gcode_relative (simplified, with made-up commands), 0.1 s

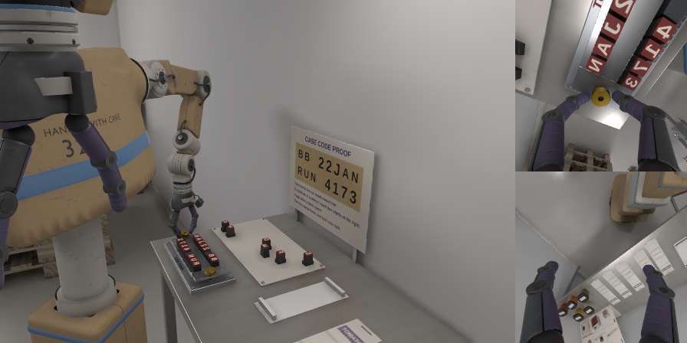R 338 -371 481, 0 0 -100, 0 100 0, 126, tips 0 -74 146, 0 74 147. L 30 435 48, 0 -1 -100, -33 -94 1, 32, tips 0 25 146, 0 -24 147. Base. Camera 580 -618 630, -26 92 -30, 96 28 0

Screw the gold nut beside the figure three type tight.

T2 G91 G1 X-0.1 Y0.3 Z-0.5 A0.0 B0.0 C0.7 S31.8
